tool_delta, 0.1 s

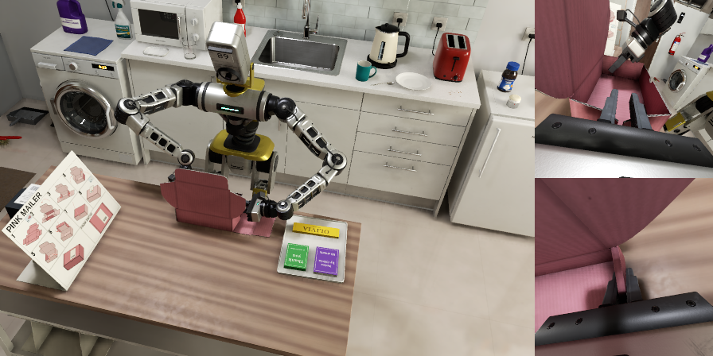R -306 1341 1349, -11 84 -52, -98 0 21, 10. L -96 1305 1337, -95 16 25, 26 1 97, 21. Base. Camera 1373, 2 65 76, 100 -3 0

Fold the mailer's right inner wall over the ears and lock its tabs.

R493502515500501499499 L489501501500499499501 B500500500
